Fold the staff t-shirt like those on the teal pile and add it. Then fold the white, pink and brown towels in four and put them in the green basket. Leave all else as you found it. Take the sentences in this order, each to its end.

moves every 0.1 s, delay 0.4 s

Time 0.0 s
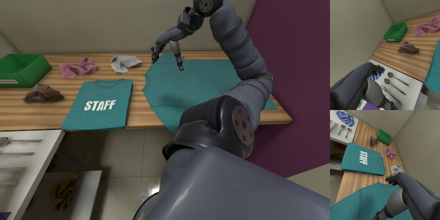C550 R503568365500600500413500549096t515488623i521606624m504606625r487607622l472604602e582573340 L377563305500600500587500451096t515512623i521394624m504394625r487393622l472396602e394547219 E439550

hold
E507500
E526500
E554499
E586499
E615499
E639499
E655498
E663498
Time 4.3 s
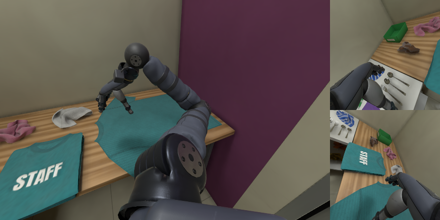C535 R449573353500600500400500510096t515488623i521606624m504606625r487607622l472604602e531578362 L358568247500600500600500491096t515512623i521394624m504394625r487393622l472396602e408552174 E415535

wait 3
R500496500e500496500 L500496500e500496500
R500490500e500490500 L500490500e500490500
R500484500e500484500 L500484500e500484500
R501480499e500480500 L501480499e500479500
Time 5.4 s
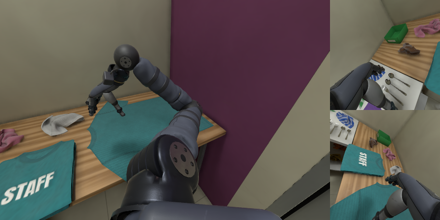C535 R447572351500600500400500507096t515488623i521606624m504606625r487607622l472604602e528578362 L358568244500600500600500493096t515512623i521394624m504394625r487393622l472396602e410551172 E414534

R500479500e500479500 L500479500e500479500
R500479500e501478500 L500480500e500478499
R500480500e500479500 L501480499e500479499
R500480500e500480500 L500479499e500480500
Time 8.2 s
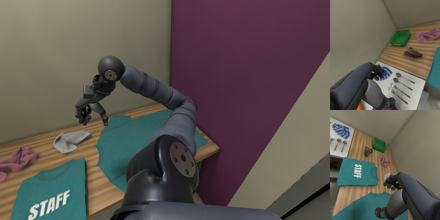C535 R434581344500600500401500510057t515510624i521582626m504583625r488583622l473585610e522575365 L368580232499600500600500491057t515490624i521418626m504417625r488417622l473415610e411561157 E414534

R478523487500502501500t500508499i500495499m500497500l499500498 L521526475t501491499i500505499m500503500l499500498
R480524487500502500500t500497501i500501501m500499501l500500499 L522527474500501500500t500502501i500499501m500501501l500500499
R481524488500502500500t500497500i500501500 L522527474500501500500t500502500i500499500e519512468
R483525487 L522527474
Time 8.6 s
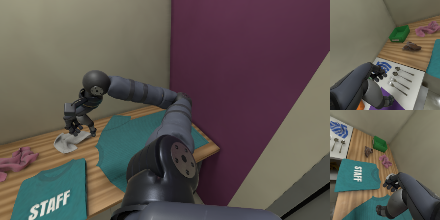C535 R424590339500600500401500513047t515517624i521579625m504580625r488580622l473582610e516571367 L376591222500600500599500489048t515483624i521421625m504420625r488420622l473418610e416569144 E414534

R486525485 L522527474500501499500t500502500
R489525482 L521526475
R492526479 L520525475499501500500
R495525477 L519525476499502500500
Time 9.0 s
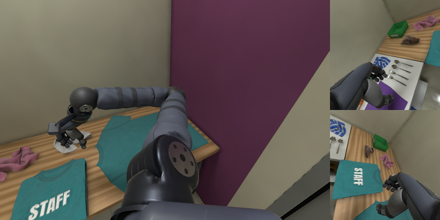C535 R415600333501600500401501516049t515515624i521579625m504579626r488580622l473582609e509565369 L386602211500600500599500488049t515485624i521421625m504421626r488420622l473418609e424575130 E414534

R497525476 L519524478
R498523476 L517521479
R500522478 L516520481500501500500
R501521480e472472495 L514518483
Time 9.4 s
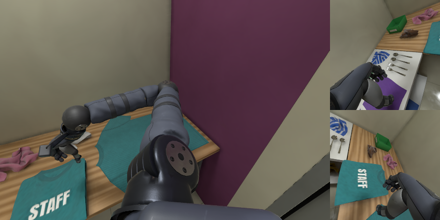C535 R411611325501600500401501515050t515514624i521579625m504579626r488580622l473582609e501559369 L394613200500600500599500486050t515486624i521421625m504421626r488420622l473418609e435579118 E414534

R501519481e469468493 L513516484
R501516484e471473492 L511514486
R503515486e476485492 L509513488
R502509493e487492495 L506507494
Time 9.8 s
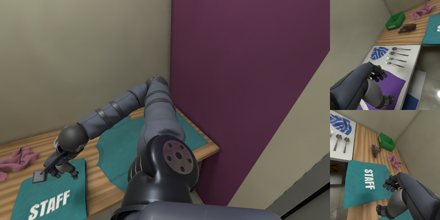C535 R411621315501600499401501515050t515514624i521579625m504579626r488580622l473582609e490552368 L401621192500600500599500485050t515486624i521421625m504421626r488420622l473418609e446580109 E414534

R501503498 L503502499500501500500
L500500501
hold
hold
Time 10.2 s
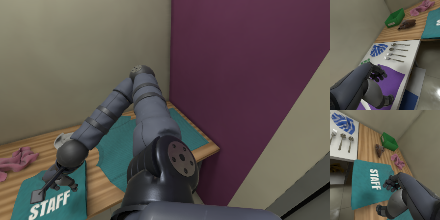C535 R412626310500600500401500515050t515514624i521579625m504579626r488580622l473582609e480544366 L405626187500600500599500485050t515486624i521421625m504421626r488420622l473418609e452580105 E414534

hold
L500501499
hold
hold
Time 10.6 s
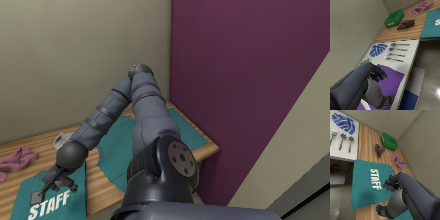C535 R412626309500600500401500515050t515514624i521579625m504579626r488580622l473582609e480543365 L405626187500600500599500484050t515486624i521421625m504421626r488420622l473418609e452580105 E414534

hold
Re501504501
Re504512503
Re506516504
Re505515503
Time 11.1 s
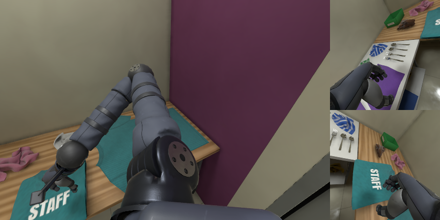C535 R412626309500600500401500515050t515514624i521579625m504579626r488580622l473582609e480544365 L405626187500600500599500484050t515486624i521421625m504421626r488420622l473418609e453579105 E414534

Re504513502
Re504513502
hold
hold
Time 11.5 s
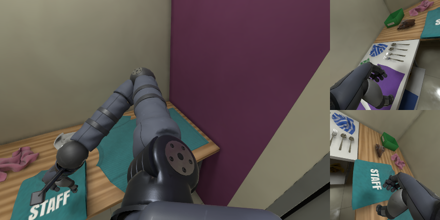C535 R412626309500600500401500516050t515514624i521579625m504579626r488580622l473582609e482549367 L405626187500600500599500484050t515486624i521421625m504421626r488420622l473418609e453579105 E414534

hold
hold
R500500501
R499499505501501501500
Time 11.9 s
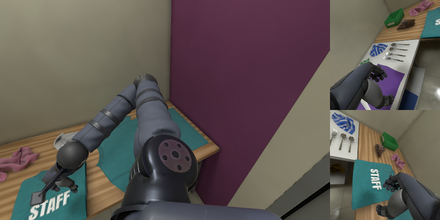C535 R412626309500600500401500516050t515514624i521579625m504579626r488580622l473582609e483553367 L405627187500600500599500484050t515486624i521421625m504421626r488420622l473418609e453580105 E414534

R499498512503502502500
R499495521504504502500
R500493529505506502500
R502492536507507503500
R504491541507508503500
R507492544507509503500
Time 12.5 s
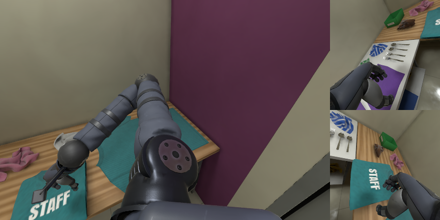C535 R411625313499600502402498517050t515514624i521579625m504579626r488580622l473582609e487554368 L405627187500600500599500484050t515486624i521421625m504421626r488420622l473418609e453580105 E414534

R510495544507509502500e536524498
R513498540506509501500e536534496
R514502535504509500500e531542492
R513508526501509499500e525547489
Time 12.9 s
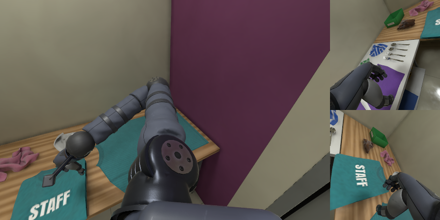C535 R412621329495599512404492528050t515514624i521579625m504579626r488580622l473582609e500560369 L405626187500600500599500484050t515486624i521421625m504421626r488420622l473418609e453580105 E414534

R512514518499507498500e519552484
R508516507498504498500e511557479 L499501500
R503518496497502498500e502558476
R496519485495500498500e492556473
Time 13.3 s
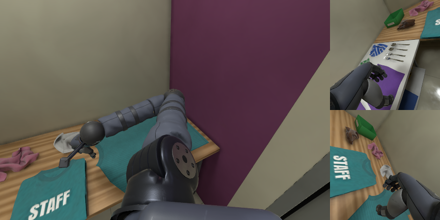C535 R418621346496598519409489540050t515514624i521579625m504579626r488580622l473582609e514577366 L405626187500600500599500484050t515486624i521421625m504421626r488420622l473418609e453580105 E414534

R490517476494497498500e484553470
R485514469494494498500e477549468
R482510464494492499500e473543468
R481505462494491500500e470536469
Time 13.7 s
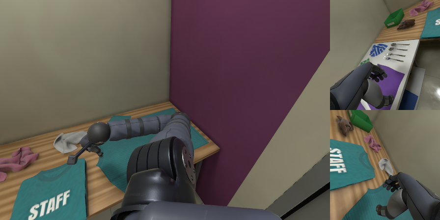C535 R420628347500599515411493545050t515514624i521579625m504579626r488580622l473582609e515601356 L405626187500600500599500484050t515486624i521421625m504421626r488420622l473418609e452580105 E414534

R481501463495491500500e470529470
R481498465496491500500e471522473
R483496469497491501500e475516477
R487496475498493501500e480512482
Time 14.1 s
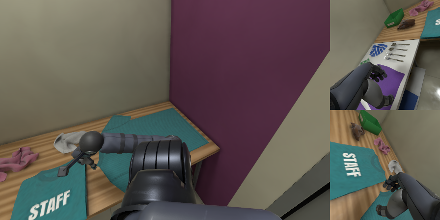C535 R414633333502600506407499537050t515514624i521579625m504579626r488580622l473582609e504620343 L405626187500600500599500484050t515486624i521421625m504421626r488420622l473418609e453580105 E414534

R492496483499495501500e486508487
R496498490
hold
hold
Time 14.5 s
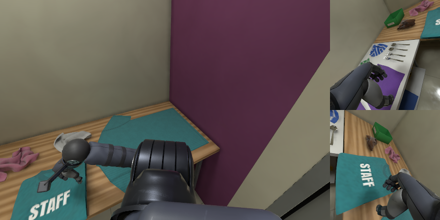C535 R406632319501600501403500524050t515514624i521579625m504579626r488580622l473582609e493628333 L405626187500600500599500484050t515486624i521421625m504421626r488420622l473418609e453580105 E414534

hold
hold
hold
L500500501
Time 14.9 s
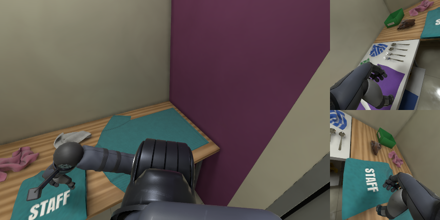C535 R405631315500600500402500521050t515514624i521579625m504579626r488580622l473582609e491629331 L405626187500600500599500484050t515486624i521421625m504421626r488420622l473418609e453580105 E414534

L499499504500501500500
L497498507500503501500e497509504
L495498510500505502500e498517507
R499500500 L495497513500506503500e498523510
L494496513500506503500e498527513
L494497512500506503500e501532514
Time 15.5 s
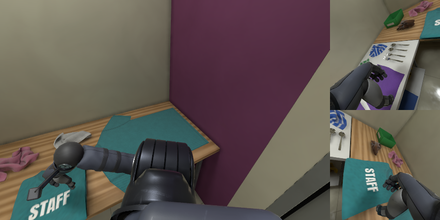C535 R405631315500600500402500522050t515514624i521579625m504579626r488580622l473582609e491629331 L405626188499600500598500483050t515486624i521421625m504421626r488420622l473418609e452580105 E414534

L493497510500505503500e505536516
L493498505501503502500e510538518
L494501500e514539518
L495504494e518538518
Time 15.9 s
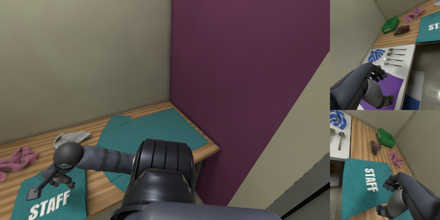C535 R404631315500600500402500522050t515514624i521579625m504579626r488580622l473582609e491628331 L402624194495600500596505473050t515486624i521421625m504421626r488420622l473418609e451592111 E414534

L496507488500498500500e522535518
L497510483500496498500e525532517
L500512481500496497500e525527516
L502513481499496497500e523522514
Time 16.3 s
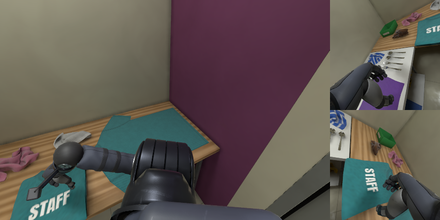C535 R404631315500600500402500522050t515514624i521579625m504579626r488580622l473582609e491628331 L399624195494600501595507470050t515486624i521421625m504421626r488420622l473418609e455605117 E414534

L503512483499496497500e519517512
L503510486499497497500e515512509
L502507491499498498500e509507505
Le503503502
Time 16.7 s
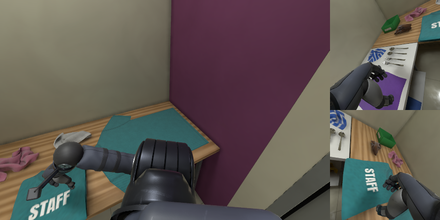C535 R404631315500600500402500522050t515514624i521579625m504579626r488580622l473582609e491628331 L399629187497600501597503476050t515486624i521421625m504421626r488420622l473418609e467621125 E414534

hold
hold
hold
hold
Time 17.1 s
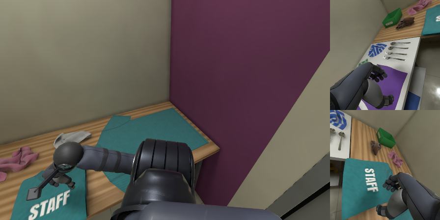C535 R404631315500600500402500522050t515514624i521579625m504579626r488580622l473582609e491628331 L400632182500600500598500479050t515486624i521421625m504421626r488420622l473418609e472624128 E414534

L501500500
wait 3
B493500500
B478500500
L502499500 B463500500
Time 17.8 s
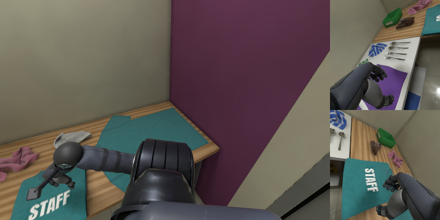C535 R404631315500600500402500522050t515514624i521579625m504579626r488580622l473582609e491628331 L400631183500600500598500479050t515486624i521421625m504421626r488420622l473418609e472624128 E414534

B453500500
B452500500
B459500501
B473500501
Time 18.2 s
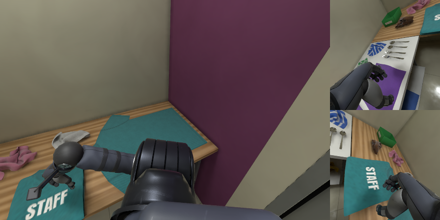C535 R405632315501600500402501522050t515514624i521579625m504579626r488580622l473582609e493628331 L401632183501600500598499479050t515486624i521421625m504421626r488420622l473418609e474624128 E414534

B489500499
B499500493
B502500484
B501500474
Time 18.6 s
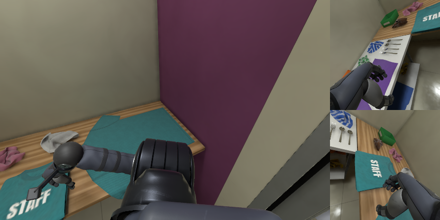C535 R404631315499600500402499521050t515514624i521579625m504579626r488580622l473582609e489629331 L399631183500600500598500479050t515486624i521421625m504421626r488420622l473418609e470624128 E414534

R503500501 L502499501 B500500465
B500500456
L500501501 B500500447
B500500440
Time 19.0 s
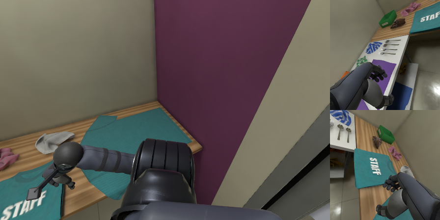C535 R405631315500600500402500522050t515514624i521579625m504579626r488580622l473582609e491628331 L400631183500600500598500479050t515486624i521421625m504421626r488420622l473418609e472624128 E414534

R500501501 L499501501 B500500434
B500500429
B500500424
L501500501 B500500421
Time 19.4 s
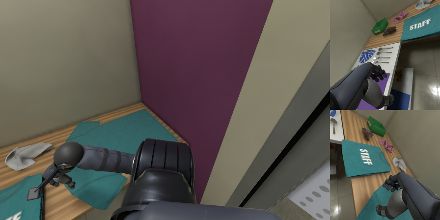C535 R405631315500600500402500522050t515514624i521579625m504579626r488580622l473582609e491628331 L400631183500600500598500479050t515486624i521421625m504421626r488420622l473418609e472624128 E414534

B500500419
B500500418
B500500418
B500500419
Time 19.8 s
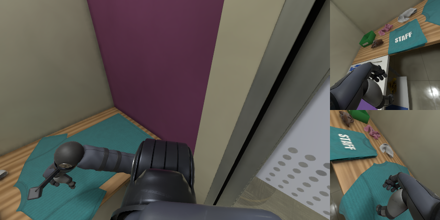C535 R405631315500600500402500522050t515514624i521579625m504579626r488580622l473582609e491628331 L400631183500600500598500479050t515486624i521421625m504421626r488420622l473418609e471624128 E414534

B500500422
B500500427
B500500432
B500500438
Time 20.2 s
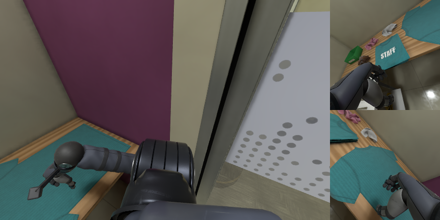C535 R405631315500600500402500522050t515514624i521579625m504579626r488580622l473582609e491628331 L400631183500600500598500479050t515486624i521421625m504421626r488420622l473418609e471624128 E414534

B500500445
L500501499 B500500453
B500500461
R500500499 B500500470
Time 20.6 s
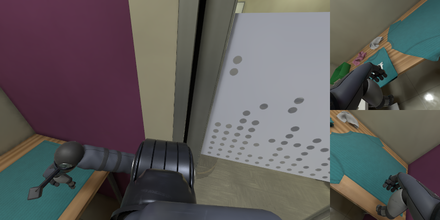C535 R405631315500600500402500522050t515514624i521579625m504579626r488580622l473582609e491628331 L400631183500600500598500479050t515486624i521421625m504421626r488420622l473418609e471624128 E414534

B500500480
R499500499 L501500499 B500500490
L501500498 B505500497
B518500501
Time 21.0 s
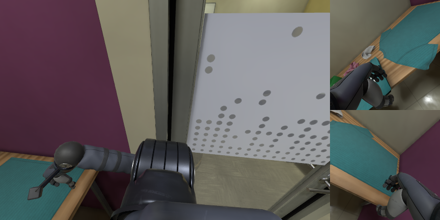C535 R405631315500600500402500522050t515514624i521579625m504579626r488580622l473582609e491628331 L400631183500600500598500479050t515486624i521421625m504421626r488420622l473418609e471624128 E414534

R498501499 B534500501
B546500501
B548500501
B542500501
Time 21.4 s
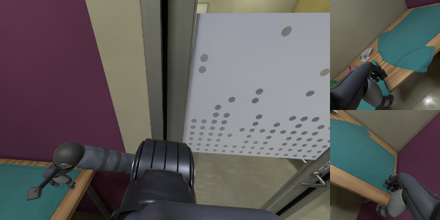C535 R404631315499600500402499521050t515514624i521579625m504579626r488580622l473582609e489629331 L399631183500600500598500479050t515486624i521421625m504421626r488420622l473418609e470624128 E414534

B527500500
hold
hold
hold
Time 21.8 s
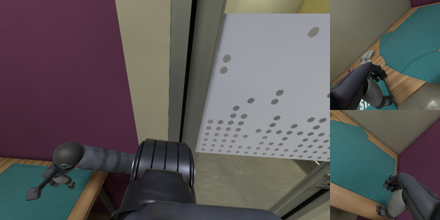C535 R405632315501600500402500522050t515514624i521579625m504579626r488580622l473582609e495628330 L401632182501600500598499479050t515486624i521421625m504421626r488420622l473418609e476624127 E414534

hold
hold
R498502500
hold
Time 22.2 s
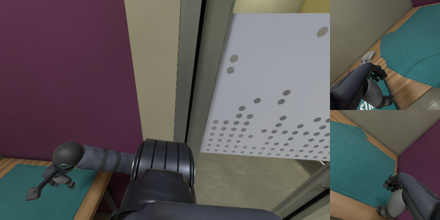C535 R404631315500600500402500521050t515514624i521579625m504579626r488580622l473582609e489629331 L399631183500600500598500479050t515486624i521421625m504421626r488420622l473418609e470624128 E414534

hold
hold
hold
E503501
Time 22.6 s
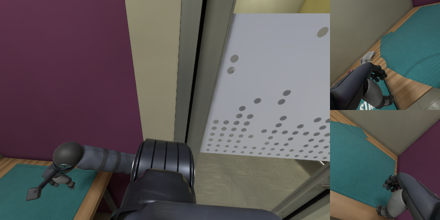C535 R404631315500600500402500522050t515514624i521579625m504579626r488580622l473582609e491628331 L400631183500600500598500479050t515486624i521421625m504421626r488420622l473418609e472624128 E414534

E519505
E545511
E577519
E607526
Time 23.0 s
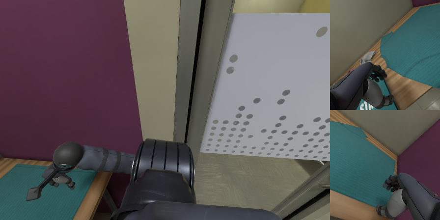C535 R405631315500600500402500522050t515514624i521579625m504579626r488580622l473582609e491628331 L400631183500600500598500479050t515486624i521421625m504421626r488420622l473418609e472624128 E414534

E632533
E649537
E657539
E655538
